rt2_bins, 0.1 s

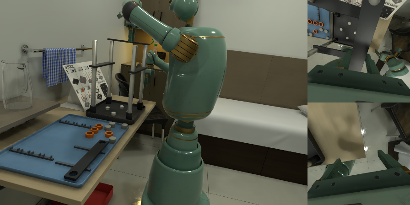R 331 -347 899, 0 0 -100, 0 -100 0, 110. L 412 -107 1208, 1 0 -100, -1 -100 0, 41. Base. Camera 24 1171 1231, 15 -94 -29, -98 -19 11

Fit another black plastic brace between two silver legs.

0 128 128 128 128 128 128 0 129 128 126 128 128 128 183 128 128 128
